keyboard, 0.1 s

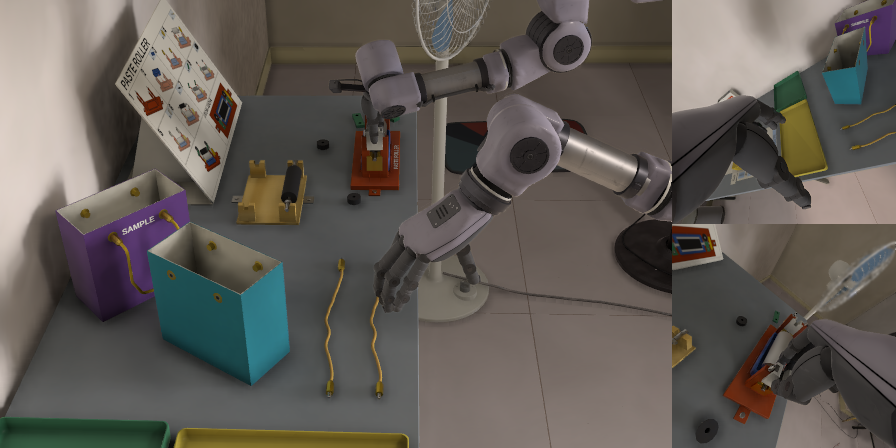R 45 928 1644, 0 100 0, 8 0 100, 14, tips 15 31 124, 22 60 125, 5 60 125, -12 42 58, -27 39 53. L 92 754 948, 0 100 0, 98 0 19, 96, tips 15 12 123, 26 -105 124, 5 -106 125, -16 -106 122, -40 -102 103. Base. Camera 1041, -2 57 82, 100 3 0

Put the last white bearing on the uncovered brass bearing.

R> f4 x14 thumb 0 -2 0
